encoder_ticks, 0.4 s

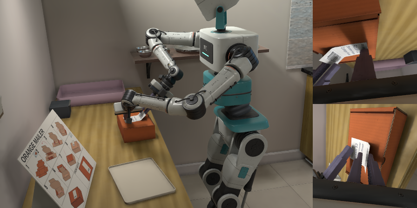R joints 98 17 -122 125 35 -80 30, 466 -48 904, 70 5 -71, -71 -5 -70, 14. L joints 58 23 -62 71 98 -60 -57, 556 -35 890, 5 -77 -64, 100 6 0, 0. Torso joints 377. Base. Camera 657 1623 1554, -15 -93 -34, -98 17 -5
3163,2241,663,3469,2449,1143,2388,14,2710,2305,1337,2852,3162,1369,1405,0,377,0,0,2048

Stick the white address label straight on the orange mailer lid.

3168,2238,658,3481,2449,1136,2401,14,2708,2305,1335,2850,3159,1369,1404,0,379,0,0,2048
